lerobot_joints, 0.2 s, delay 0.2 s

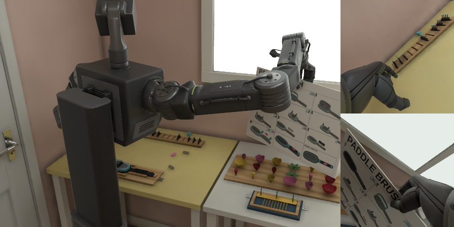R joints 121 71 -105 92 86 -68 23, 558 -402 1283, 0 0 -100, 100 0 0, 0, tips 12 30 105, 16 42 105, 4 41 103, -11 38 102, -23 41 92. L joints -9 44 -8 101 18 -53 41, 443 396 874, -1 0 -100, -95 -33 1, 38, tips 13 -5 104, 12 -74 105, 5 -36 62, -9 -34 56, -18 -33 50. Torso joints 871. Base. Camera -708 -958 1758, 66 64 -40, 68 -73 -4
{"right_j1.pos": 120.6, "right_j2.pos": 70.6, "right_j3.pos": -105.5, "right_j4.pos": 92.4, "right_j5.pos": 86.4, "right_j6.pos": -68.3, "right_j7.pos": 22.7, "right_grip.pos": 0, "right_thumb_x.pos": 12.1, "right_thumb_y.pos": 30.2, "right_thumb_z.pos": 104.6, "right_index_x.pos": 16.1, "right_index_y.pos": 42.0, "right_index_z.pos": 105.3, "right_middle_x.pos": 3.7, "right_middle_y.pos": 41.1, "right_middle_z.pos": 102.5, "right_ring_x.pos": -10.9, "right_ring_y.pos": 37.8, "right_ring_z.pos": 101.9, "right_little_x.pos": -23.4, "right_little_y.pos": 41.3, "right_little_z.pos": 91.6, "left_j1.pos": -9.3, "left_j2.pos": 44.2, "left_j3.pos": -7.6, "left_j4.pos": 100.7, "left_j5.pos": 18.4, "left_j6.pos": -53.4, "left_j7.pos": 40.9, "left_grip.pos": 47, "left_thumb_x.pos": 12.6, "left_thumb_y.pos": -4.8, "left_thumb_z.pos": 104.4, "left_index_x.pos": 12.4, "left_index_y.pos": -74.1, "left_index_z.pos": 105.2, "left_middle_x.pos": 5.1, "left_middle_y.pos": -36.2, "left_middle_z.pos": 62.0, "left_ring_x.pos": -8.5, "left_ring_y.pos": -33.8, "left_ring_z.pos": 55.6, "left_little_x.pos": -18.2, "left_little_y.pos": -32.6, "left_little_z.pos": 50.2, "t1.pos": 871.2, "forward.pos": 0.0, "left.pos": 0.0, "turn_left.pos": 0.0}

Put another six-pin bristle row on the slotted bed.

{"right_j1.pos": 120.7, "right_j2.pos": 70.7, "right_j3.pos": -105.4, "right_j4.pos": 92.6, "right_j5.pos": 86.4, "right_j6.pos": -68.4, "right_j7.pos": 22.7, "right_grip.pos": 0, "right_thumb_x.pos": 12.0, "right_thumb_y.pos": 45.3, "right_thumb_z.pos": 98.5, "right_index_x.pos": 16.3, "right_index_y.pos": 32.2, "right_index_z.pos": 101.7, "right_middle_x.pos": 3.8, "right_middle_y.pos": 39.8, "right_middle_z.pos": 101.8, "right_ring_x.pos": -10.3, "right_ring_y.pos": 35.4, "right_ring_z.pos": 100.9, "right_little_x.pos": -23.3, "right_little_y.pos": 41.2, "right_little_z.pos": 91.5, "left_j1.pos": 16.7, "left_j2.pos": 39.5, "left_j3.pos": -16.2, "left_j4.pos": 72.2, "left_j5.pos": 26.5, "left_j6.pos": -48.0, "left_j7.pos": 26.5, "left_grip.pos": 47, "left_thumb_x.pos": 12.7, "left_thumb_y.pos": -4.5, "left_thumb_z.pos": 104.4, "left_index_x.pos": 12.4, "left_index_y.pos": -74.3, "left_index_z.pos": 105.2, "left_middle_x.pos": 5.1, "left_middle_y.pos": -36.4, "left_middle_z.pos": 61.5, "left_ring_x.pos": -8.6, "left_ring_y.pos": -33.8, "left_ring_z.pos": 55.3, "left_little_x.pos": -17.8, "left_little_y.pos": -33.1, "left_little_z.pos": 49.8, "t1.pos": 871.3, "forward.pos": 0.1, "left.pos": 0.2, "turn_left.pos": 0.0}
